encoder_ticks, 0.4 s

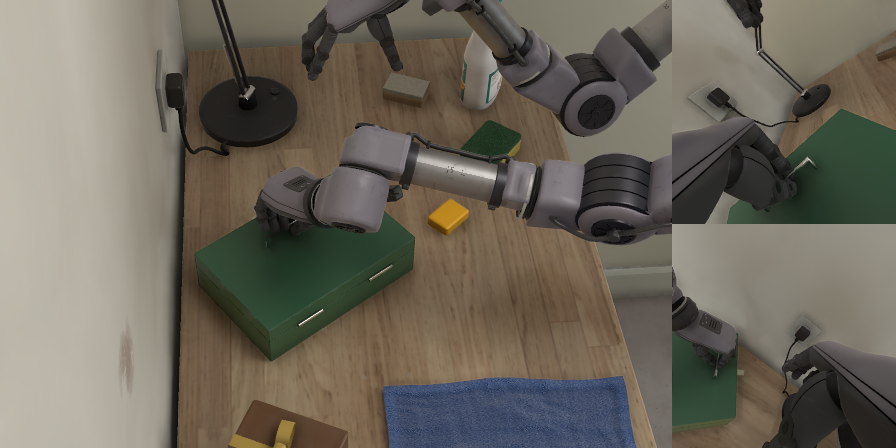R joints 45 -14 97 -14 -105 -2, 614 -191 259, 0 0 -100, 100 0 0, 96, tips 15 -12 123, 26 105 124, 5 106 125, -16 106 122, -40 102 103. L joints 54 -21 43 21 -60 -51, 709 -58 88, 18 -15 -97, -51 83 -22, 0, tips 15 -39 125, 21 -54 127, 5 -52 126, -11 -55 122, -30 -56 110. Torso joints 437. Camera 718 1011 1262, -4 -67 -74, -100 7 0
2563,1891,3155,1887,849,2028,96,15,-12,123,26,105,124,5,106,125,-16,106,122,-40,102,103,2657,1814,2539,2291,1362,1463,0,15,-39,125,21,-54,127,5,-52,126,-11,-55,122,-30,-56,110,437

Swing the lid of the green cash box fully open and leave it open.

2564,1891,3155,1887,849,2028,96,15,-12,123,26,105,124,5,106,125,-16,106,122,-40,102,103,2657,1815,2539,2292,1362,1462,0,19,-69,110,20,-35,118,5,-44,121,-11,-46,120,-29,-49,110,437
